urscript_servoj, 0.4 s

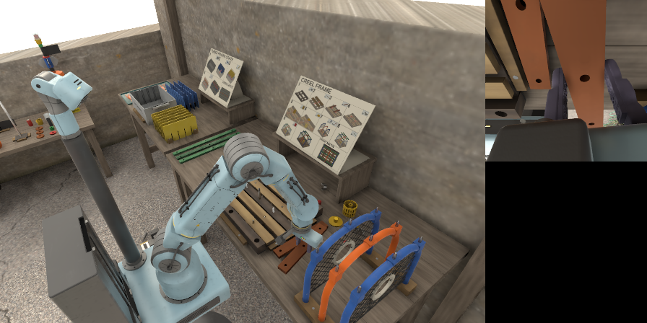R joints 29 33 14 120 -24 33 -24, 470 -134 66, 0 1 -100, 22 -98 -1, 35. Torso joints 496. Base. Camera -10 -622 950, 39 70 -60, 84 -54 -8
servoj([0.5094, 0.5821, 0.2456, 2.1003, -0.4199, 0.5713, -0.4250])
rq_move(129)
set_torso([0.496])
set_base([0.000, 0.000, 0.0000])

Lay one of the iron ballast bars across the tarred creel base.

servoj([0.2648, 0.5364, 0.2169, 2.1084, -0.3744, 0.6018, -0.1745])
rq_move(255)
